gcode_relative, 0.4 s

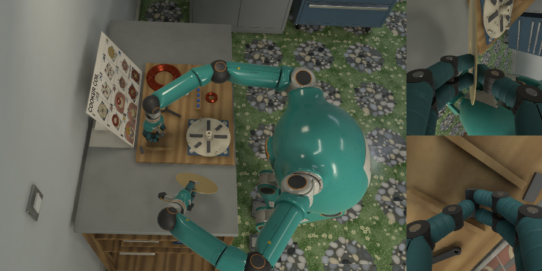R 645 -34 47, 0 1 -100, 73 68 1, 0, tips 0 -8 144, 12 8 146, -12 8 145. L 447 237 177, -21 -74 -64, -17 -62 77, 0, tips 0 7 145, 12 -7 146, -12 -6 146. Base. Camera 383 821 1552, 3 -51 -86, -99 -14 4

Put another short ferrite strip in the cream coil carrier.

T1 G91 G1 X-41.4 Y-2.0 Z34.8 A0.1 B0.5 C1.0 S0.0
